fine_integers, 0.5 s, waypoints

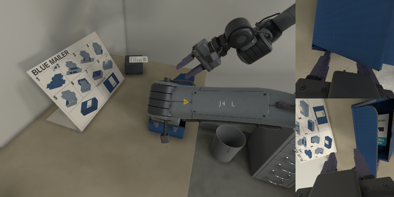R 548 -14 248, 66 -3 -75, -75 3 -66, 40. L 578 119 76, -2 -36 -93, -100 5 0, 60. Base. Camera 551 550 582, 17 -73 -66, -97 -25 2
54765,-1350,24770,-17615,18413,-6960,4010,57825,11944,7554,19679,-20678,3669,5986,0,0,0

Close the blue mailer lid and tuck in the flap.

53920,-1382,23398,-17604,18354,-7011,4010,57750,12001,6664,19832,-20749,3543,5999,1,-13,-1
